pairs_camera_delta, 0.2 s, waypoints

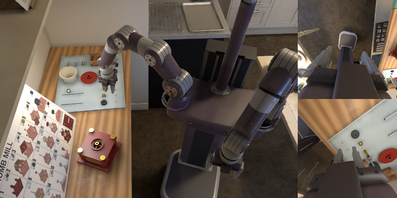R -230 -54 1537, -2 63 78, -96 -24 17, 32. L 277 275 1004, 0 62 78, -96 -23 18, 94. Base. Camera 1292, 0 -62 -78

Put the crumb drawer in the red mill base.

R: position x=+17 y=-26 z=+26 rotation rx=+0.7 ry=-9.8 rz=-12.3 | L: position x=+0 y=+0 z=+0 | base forward=+0 left=+0 turn_left=+0.0
